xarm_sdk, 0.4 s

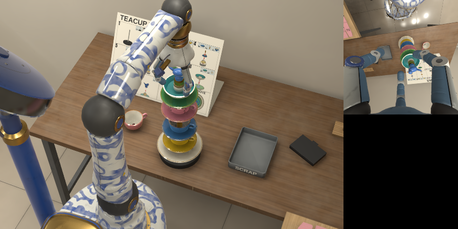R 372 -60 510, 0 0 -100, 65 76 0, 68, tips 0 -48 147, 33 19 147, -33 19 147. Camera -632 -431 1686, 59 23 -78, 34 -94 -2
arm.set_servo_cartesian([372.4, -59.8, 509.8, 180.0, -0.3, 139.3])
arm.set_gripper_position(404)
arm.move_thumb(0.0, -48.3, 146.8)
arm.move_index(33.4, 19.2, 146.9)
arm.move_middle(-33.4, 19.2, 146.9)

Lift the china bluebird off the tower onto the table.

arm.set_servo_cartesian([396.0, -51.8, 500.4, 180.2, 0.1, 121.6])
arm.set_gripper_position(213)
arm.move_thumb(0.0, -29.8, 143.8)
arm.move_index(15.3, 8.7, 140.9)
arm.move_middle(-15.3, 8.7, 140.9)
